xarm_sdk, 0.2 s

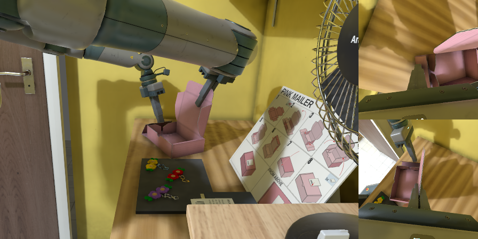R 799 -24 166, 0 49 -87, 94 -30 -17, 2. L 798 166 45, 12 -30 -95, -30 -92 26, 0. Base. Camera -41 -614 416, 74 60 -30, 64 -77 5
right.set_servo_cartesian([798.9, -23.7, 166.5, -168.7, -27.5, 67.2])
right.set_gripper_position(10)
left.set_servo_cartesian([798.1, 165.9, 44.8, 164.7, -11.4, -15.0])
left.set_gripper_position(0)
base.move(0.0, 0.0, 0.0)

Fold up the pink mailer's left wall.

right.set_servo_cartesian([799.2, -21.7, 166.3, -168.6, -28.5, 67.0])
right.set_gripper_position(0)
left.set_servo_cartesian([804.6, 187.0, 20.3, 164.4, -11.4, -14.9])
base.move(0.0, 0.1, 0.0)
